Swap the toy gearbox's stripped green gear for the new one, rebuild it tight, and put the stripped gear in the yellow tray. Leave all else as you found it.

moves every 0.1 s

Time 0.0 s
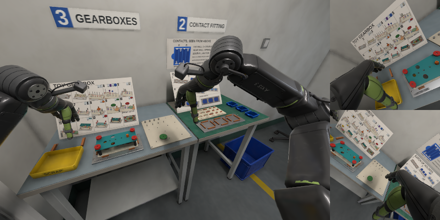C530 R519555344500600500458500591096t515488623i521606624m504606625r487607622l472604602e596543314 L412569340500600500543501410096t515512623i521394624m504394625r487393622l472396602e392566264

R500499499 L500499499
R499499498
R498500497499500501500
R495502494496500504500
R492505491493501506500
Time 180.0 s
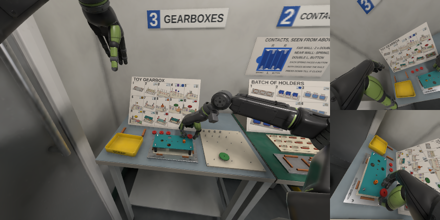C530 R527594358501600500412501548029t515525624i524569625m506569625r490542563l478540556e609551303 L464514348500600500509500400096t515512623i521394624m504394625r487393622l472396602e436510269

R499499499501543500500e503497496
R500499500501544500500r500499501
R500498500501545499500r500499501l501500501e490495512
R500498500501548499500
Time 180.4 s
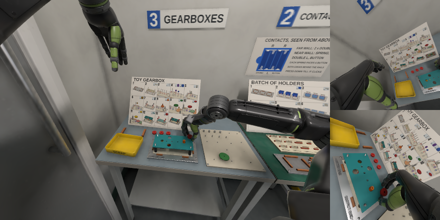C530 R527595358500600500459500591029t515525624i524569625m506569625r490541565l478540558e607549304 L464514348500600500509500400096t515512623i521394624m504394625r487393622l472396602e435510269

R500498500502552499500r500499501
R500497500502554498500l500499501
R499498499501553498500e457476530
R500498499501553499500
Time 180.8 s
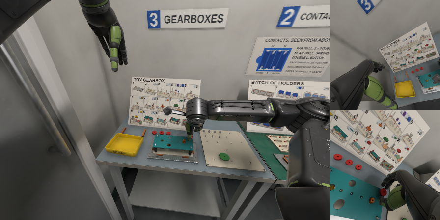C530 R527595358499600500535500594029t515525624i524569625m506569625r490540566l478540559e593541316 L464514348500600500510500400096t515512623i521394624m504394625r487393622l472396602e436510269

R500497499501554498500e456481523
R500499499500553498500e454478518
R500499499500553498500e456477512
R500499498501553499500e461484509
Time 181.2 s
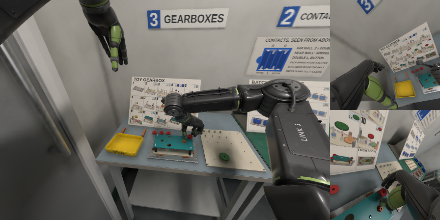C530 R527595358500600500587500549029t515525624i524569625m506569625r490540566l478539559e574532324 L464514348500600500509500400096t515512623i521394624m504394625r487393622l472396602e436510269

R499499498501551499500e467488506
R499499498500533499500
R499498499500512499500
hold
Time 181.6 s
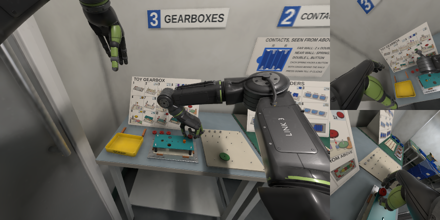C530 R527595358500600500600499491029t515525624i524569625m506569625r490540566l478539559e565529325 L464514348500600500509500400096t515512623i521394624m504394625r487393622l472396602e436509269

hold
Rt500503500i500495500m500496500
Rt500504500
R499499499500498501500i500495500m500495500
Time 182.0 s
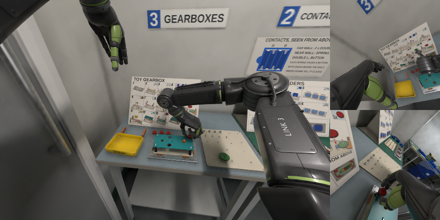C530 R527595358501600500600499491024t515527624i524565625m506566625r490540566l478539559e565529326 L464514348500600500509500400096t515512623i521394624m504394625r487393622l472396602e436509269

R500499499500497501500t500503500i500496500m500495500
R500499499500494500500t500503500e501496498
R499499499500490500500t500499500i500499500m500499500
R499499499500479500500t500507499i499497499m500498499r500500499
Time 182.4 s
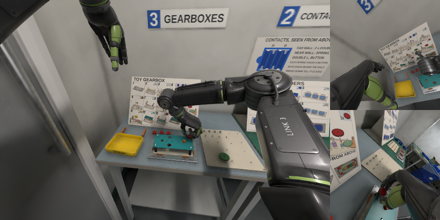C530 R527595358500600500600500498020t515528624i524563626m506563626r490540566l478539559e566528325 L464514348500600500509500400096t515512623i521394624m504394625r487393622l472396602e436509269

R500499498500467500500t501514496i499493498m500494497r500500497l501500497
R500499498500457501500t501517495i498491497m500492497
R500499499499450501500m500493497r500500497e535500486
R500500498499446501500t501517495i498490497m500491497r500500497l501501498
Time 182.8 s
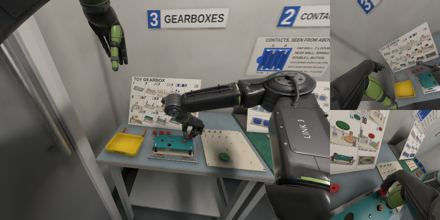C530 R527595358500600500587500550017t516530624i524562625m506562625r490540563l479539557e577528321 L464514348500600500509500400096t515512623i521394624m504394625r487393622l472396602e436509269

R499500498499446501500i499490497l501501498e549522482
R499501498498446501500r500500497l500500498e552536480
R499501498498446500500r500500497l500500498
R499502497499447501500
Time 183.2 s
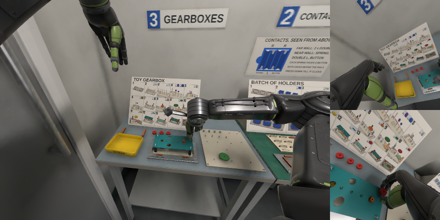C530 R527595358500600500513500599017t516530624i524561625m507562625r491540559l479540554e598540312 L464514348500600500509500400096t515512623i521394624m504394625r487393622l472396602e435510269

R498502497499449501500m499492497r500501498l500501498
R499502497498452501500
R499502498498456501500
R499503498498458501500i498491497r499501499l500501499
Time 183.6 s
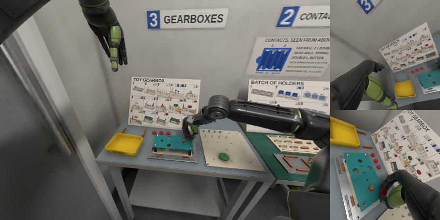C530 R527595358501600501451500587016t515530624i524561625m506562625r491541557l479541552e609550303 L464514348500600500509500400096t515512623i521394624m504394625r487393622l472396602e435510269

R499502498498458501500
R499502498497457501500
R499502498497457501500t501518494r500502499
R500501498498456501500e487501516
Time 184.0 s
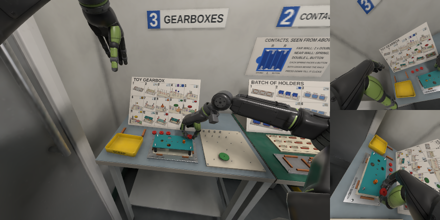C530 R528595359501600501406500534016t515530624i524561625m506561624r490542556l478542551e608551304 L464514348500600500509500400096t515512623i521394624m504394625r487393622l472396602e435510269

R500501498498453501500
R500501499497449501500
R500500499497446501500
R499500499498445501500
